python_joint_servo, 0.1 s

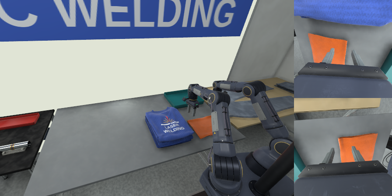R joints -20 55 -38 62 10 78 -97, 573 -220 898, -17 0 -98, -98 1 17, 56. L joints -35 67 -36 51 16 84 -78, 573 17 898, -17 0 -98, 98 0 -17, 56. Torso joints 469. Base. Camera -155 674 1614, 80 -28 -54, -31 -95 3
right.servo_j([-0.341, 0.962, -0.661, 1.079, 0.173, 1.365, -1.698])
right.gripper.move(0.056)
left.servo_j([-0.605, 1.167, -0.628, 0.886, 0.283, 1.459, -1.368])
left.gripper.move(0.056)
torso.move(0.469)
base.move(0.000, 0.000, 0.000)

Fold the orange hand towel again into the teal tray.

right.servo_j([-0.358, 0.937, -0.673, 1.128, 0.178, 1.334, -1.663])
left.servo_j([-0.604, 1.166, -0.619, 0.881, 0.275, 1.459, -1.404])
